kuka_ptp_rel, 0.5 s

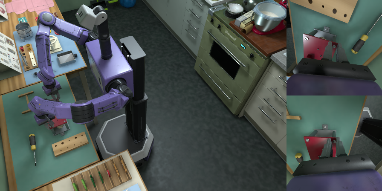R joints 129 27 55 118 -44 -74 -9, 398 -71 103, 0 0 -100, -97 -24 0, 17. L joints 128 27 47 104 -39 -74 -5, 482 119 102, 0 0 -100, 99 13 0, 17. Torso joints 736. Base. Camera 318 988 1309, -28 -54 -79, -90 44 1

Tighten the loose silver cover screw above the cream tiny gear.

R: PTP_REL {A1 -10.05, A2 4.96, A3 9.58, A4 0.08, A5 -3.94, A6 -10.02, A7 -49.17}
L: PTP_REL {A1 8.31, A2 -9.66, A3 -11.11, A4 -0.07, A5 11.15, A6 10.17, A7 45.13}
